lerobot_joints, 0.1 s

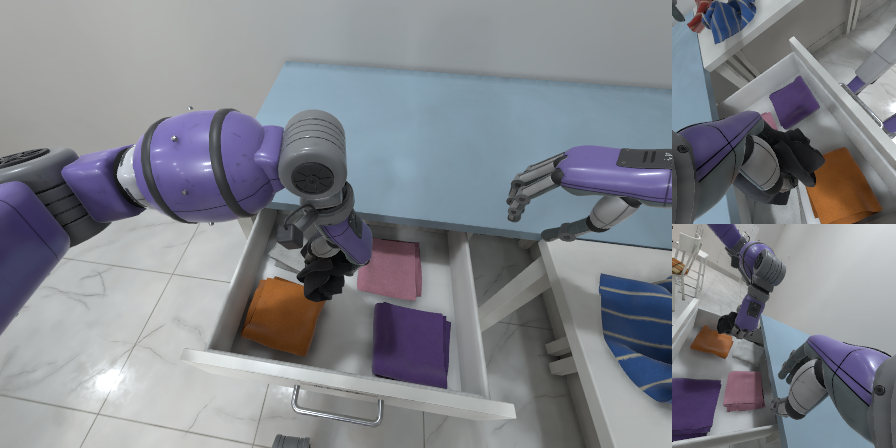R joints 111 85 -84 126 108 -45 -28, 420 -210 972, 9 15 -98, 49 85 17, 30, tips 15 24 124, 21 69 125, 4 70 125, -12 70 121. L joints 91 34 -76 119 70 -89 -6, 377 61 850, -3 45 -89, -5 89 45, 19, tips 16 -24 125, 21 -60 126, 4 -57 125, -13 -53 122. Torso joints 398. Base. Head 9 54. Camera 169 11 1267, 58 9 -81, 15 -99 0
{"right_j1.pos": 110.8, "right_j2.pos": 85.2, "right_j3.pos": -84.4, "right_j4.pos": 125.8, "right_j5.pos": 108.0, "right_j6.pos": -44.8, "right_j7.pos": -27.9, "right_grip.pos": 31, "right_thumb_x.pos": 15.4, "right_thumb_y.pos": 24.3, "right_thumb_z.pos": 124.3, "right_index_x.pos": 20.9, "right_index_y.pos": 69.0, "right_index_z.pos": 125.2, "right_middle_x.pos": 4.3, "right_middle_y.pos": 69.5, "right_middle_z.pos": 125.1, "right_ring_x.pos": -12.4, "right_ring_y.pos": 69.6, "right_ring_z.pos": 121.4, "left_j1.pos": 90.9, "left_j2.pos": 34.4, "left_j3.pos": -75.9, "left_j4.pos": 119.3, "left_j5.pos": 69.8, "left_j6.pos": -88.6, "left_j7.pos": -6.0, "left_grip.pos": 20, "left_thumb_x.pos": 15.8, "left_thumb_y.pos": -24.3, "left_thumb_z.pos": 124.7, "left_index_x.pos": 21.0, "left_index_y.pos": -59.6, "left_index_z.pos": 125.8, "left_middle_x.pos": 3.9, "left_middle_y.pos": -57.4, "left_middle_z.pos": 125.3, "left_ring_x.pos": -12.9, "left_ring_y.pos": -52.9, "left_ring_z.pos": 122.2, "t1.pos": 397.7, "forward.pos": 0.0, "left.pos": 0.0, "turn_left.pos": 0.0, "pan.pos": 8.6, "tilt.pos": 54.3}

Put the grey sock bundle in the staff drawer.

{"right_j1.pos": 110.8, "right_j2.pos": 85.2, "right_j3.pos": -84.4, "right_j4.pos": 125.8, "right_j5.pos": 108.1, "right_j6.pos": -44.7, "right_j7.pos": -27.9, "right_grip.pos": 31, "right_thumb_x.pos": 15.3, "right_thumb_y.pos": 24.4, "right_thumb_z.pos": 124.3, "right_index_x.pos": 20.9, "right_index_y.pos": 69.0, "right_index_z.pos": 125.2, "right_middle_x.pos": 3.8, "right_middle_y.pos": 69.9, "right_middle_z.pos": 125.6, "right_ring_x.pos": -12.9, "right_ring_y.pos": 68.8, "right_ring_z.pos": 122.0, "left_j1.pos": 90.0, "left_j2.pos": 30.2, "left_j3.pos": -79.6, "left_j4.pos": 118.8, "left_j5.pos": 66.2, "left_j6.pos": -90.8, "left_j7.pos": -3.3, "left_grip.pos": 4, "left_thumb_x.pos": 15.4, "left_thumb_y.pos": -28.5, "left_thumb_z.pos": 124.0, "left_index_x.pos": 20.8, "left_index_y.pos": -57.6, "left_index_z.pos": 125.6, "left_middle_x.pos": 4.0, "left_middle_y.pos": -56.4, "left_middle_z.pos": 124.9, "left_ring_x.pos": -12.8, "left_ring_y.pos": -52.0, "left_ring_z.pos": 121.9, "t1.pos": 397.7, "forward.pos": 0.2, "left.pos": -0.1, "turn_left.pos": 0.0, "pan.pos": 8.6, "tilt.pos": 54.3}
